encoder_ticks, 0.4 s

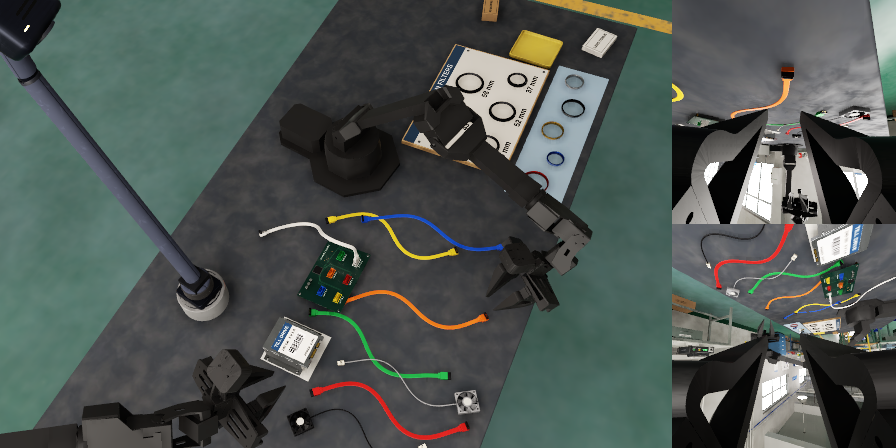R joints 45 -11 117 49 32 -63, 309 -104 236, 23 79 -56, -96 27 -1, 29. L joints 7 44 63 39 97 -123, 512 287 69, -41 -58 -71, 81 -59 1, 29. Camera 643 -285 1234, -35 40 -85, 82 57 -7
2561,1919,3383,2611,2411,1331,29,2127,2553,2760,2488,3149,645,29

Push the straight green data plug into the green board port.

2561,1919,3383,2611,2411,1331,29,2136,2570,2753,2480,3143,631,29
